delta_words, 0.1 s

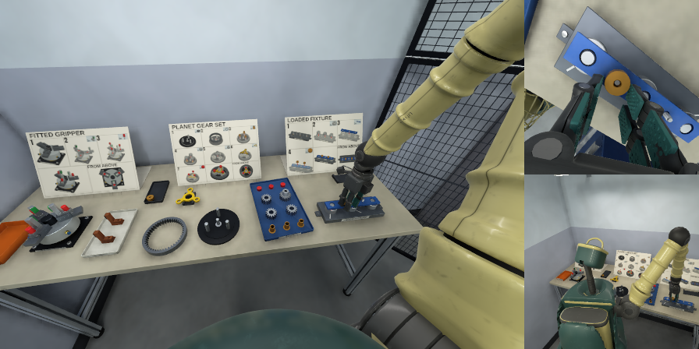R 345 567 502, 0 100 -1, 89 1 46, 33. Head -24 40. Camera 651, 0 64 77, 100 0 0

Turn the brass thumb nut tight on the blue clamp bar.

R left 3 down 1 away 17 tipaway 0
